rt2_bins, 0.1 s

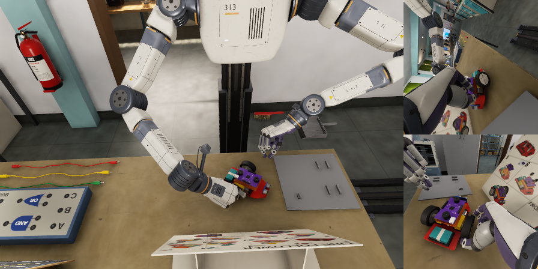R 457 -51 28, -44 30 -84, 53 85 3, 36, tips 16 12 124, 14 81 125, 6 45 63, -10 43 56, -22 42 51. L 352 78 92, 48 -17 -86, 13 98 -12, 0, tips 15 -37 124, 16 -57 126, 6 -44 74, -10 -41 66, -21 -39 60. Base. Camera 932 -108 771, -72 -5 -70, -1 100 -7

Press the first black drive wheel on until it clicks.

0 128 128 128 128 128 128 200 128 128 128 128 128 128 128 128 128 128 128 128 128 128 128 124 118 118 133 122 108 255 128 128 128 128 128 128 128 128 128 128 128 128 128 128 128 128 128 128
